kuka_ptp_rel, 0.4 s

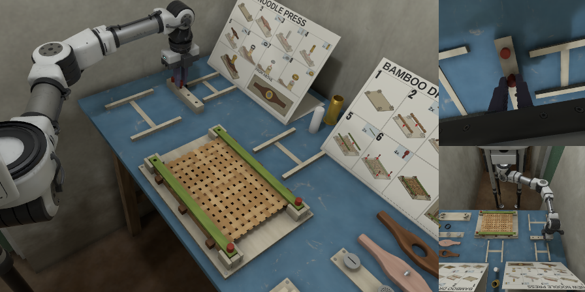R joints -66 93 86 68 -91 -95 88, 779 337 58, 0 0 -100, 100 0 0, 14. Torso joints 569. Base. Camera 256 -480 739, 46 53 -71, 79 -61 7

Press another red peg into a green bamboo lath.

PTP_REL {A1 -3.04, A2 3.83, A3 -2.44, A4 6.80, A5 -3.67, A6 -3.15, A7 -4.35}
GRIP(0.4)
SET_torso({t1 -1.0})
